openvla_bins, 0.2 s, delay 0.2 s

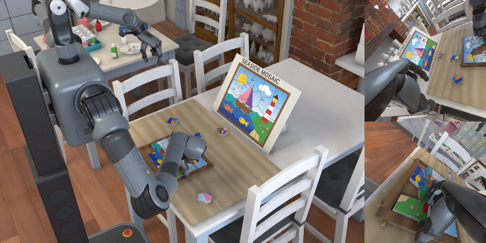R -3 194 1662, 4 80 60, -39 -54 74, 30, tips 17 14 108, 27 78 109, 6 44 75, -13 40 66. L -135 -281 1886, 5 80 59, -96 -13 26, 30, tips 16 -15 124, 26 -78 125, 6 -44 75, -13 -40 66. Base. Camera 1903, -6 -80 -59

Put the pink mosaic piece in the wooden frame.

136 130 112 128 132 131 80 128 128 128 128 128 128 128 128 128 128 128 128 128 128 128 128 128 128 79 128 128 128 128 128 128 128 128 128 128 128 128 128 128 128
